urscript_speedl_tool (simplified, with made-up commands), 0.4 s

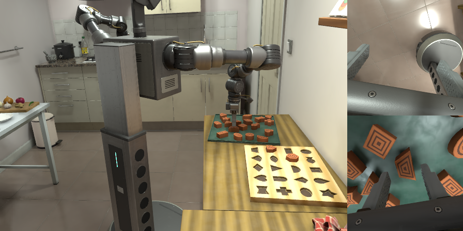R 305 593 1508, 0 100 0, -16 0 -99, 50. L -351 337 2019, 0 100 0, 76 0 -65, 110. Base. Camera 1433, -2 34 94, 100 5 0

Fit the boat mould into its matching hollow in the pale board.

right: speedl(in_tool([-0.001, -0.001, 0.028, 0.00, 0.00, 0.00]), a=5)
right: rq_move(139)
left: speedl(in_tool([0.000, 0.000, 0.000, 0.00, 0.00, 0.00]), a=5)
left: rq_move(0)
set_base([0.000, 0.000, 0.000])
